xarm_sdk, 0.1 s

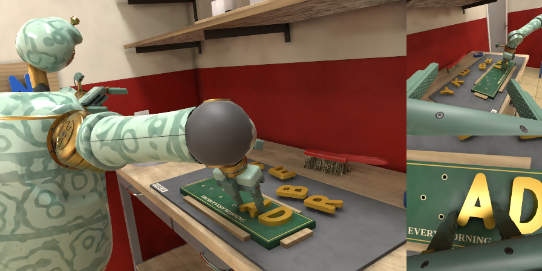R 402 -342 44, 37 4 -93, 10 -99 0, 55. L 358 187 309, 39 -92 -7, -86 -34 -37, 110. Base. Camera -178 -872 420, 64 74 -23, 73 -67 -12
right.set_servo_cartesian([401.7, -342.2, 44.3, -179.7, -21.6, 5.7])
right.set_gripper_position(424)
left.set_servo_cartesian([358.3, 187.0, 308.7, -100.7, -67.9, -147.0])
left.set_gripper_position(850)
base.move(0.0, 0.0, 0.0)

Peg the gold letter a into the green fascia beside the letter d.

right.set_servo_cartesian([401.9, -342.3, 42.9, -179.6, -21.6, 5.6])
right.set_gripper_position(540)
left.set_servo_cartesian([358.6, 187.0, 308.6, -100.7, -67.9, -147.1])
base.move(0.0, -0.1, 0.0)
